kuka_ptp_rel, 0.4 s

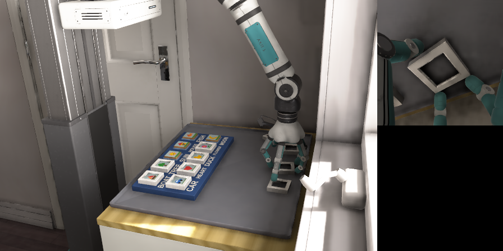R joints 1 89 61 1 30 -11, 653 -11 27, 0 0 -100, 99 16 0, 72, tips 0 -44 146, 113 -36 129, 26 35 147, -26 36 147, -105 -34 136. Torso joints 936. Camera 790 -1118 612, -35 86 -37, 93 36 -6

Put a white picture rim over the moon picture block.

PTP_REL {A1 -0.04, A2 0.71, A3 -0.89, A4 0.00, A5 0.18, A6 0.05}
GRIP(71.9)
